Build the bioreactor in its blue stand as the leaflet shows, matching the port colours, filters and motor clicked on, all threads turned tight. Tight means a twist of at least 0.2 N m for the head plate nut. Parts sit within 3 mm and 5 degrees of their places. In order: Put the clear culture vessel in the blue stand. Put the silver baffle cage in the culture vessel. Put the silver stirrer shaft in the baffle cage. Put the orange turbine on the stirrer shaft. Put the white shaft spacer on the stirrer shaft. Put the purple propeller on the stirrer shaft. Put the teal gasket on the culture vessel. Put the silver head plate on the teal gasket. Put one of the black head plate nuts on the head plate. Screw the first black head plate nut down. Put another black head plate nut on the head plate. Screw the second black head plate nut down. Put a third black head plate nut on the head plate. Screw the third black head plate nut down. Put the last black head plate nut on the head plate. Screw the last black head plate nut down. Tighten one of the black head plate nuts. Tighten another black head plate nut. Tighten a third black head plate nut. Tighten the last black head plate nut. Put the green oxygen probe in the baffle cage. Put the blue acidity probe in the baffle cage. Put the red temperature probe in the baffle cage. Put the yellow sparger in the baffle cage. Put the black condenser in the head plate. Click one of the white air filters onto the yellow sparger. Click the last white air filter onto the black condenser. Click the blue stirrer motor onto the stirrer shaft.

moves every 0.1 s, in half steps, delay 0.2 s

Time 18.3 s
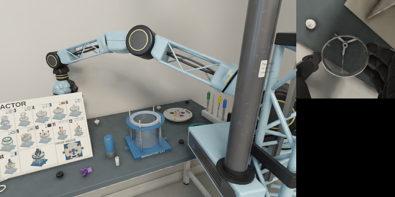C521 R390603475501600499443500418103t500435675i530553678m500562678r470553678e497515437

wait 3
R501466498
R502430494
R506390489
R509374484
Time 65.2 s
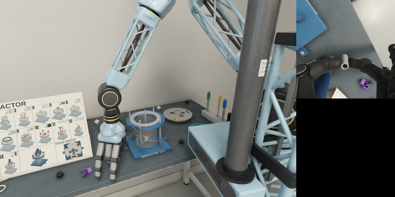C521 R465623401500600498474498403009t500481657i530600674m500513659r470599674e530462417

R532384536498482499500
R545392550498474499500i500498500r500498500
R552408561499470497500
R555420564501468498500
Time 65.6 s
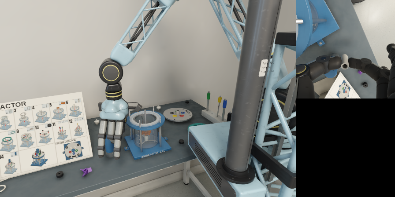C521 R469601406500600498483498401009t500481657i530597676m500513659r470596676e548451416

R557428565501468498500i500499501
R558432567499466497500
R561434571499464497500
R562438575501464498500
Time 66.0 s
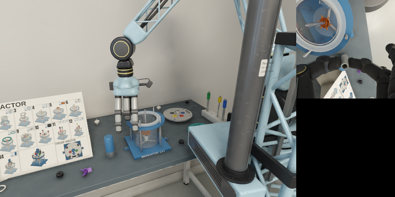C521 R480584419500600498506498400009t500481657i530596676m500513659r470594676e568443412

R562452569501466498500
R545488550501474498500
R524520531501484498500
R508522513
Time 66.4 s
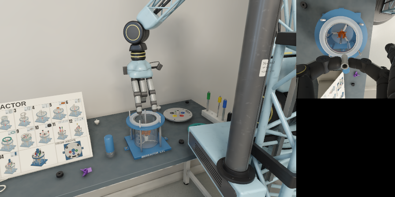C521 R492573433501600498530497405009t500481657i530595677m500513659r470594676e581439404

hold
R503500499
hold
hold
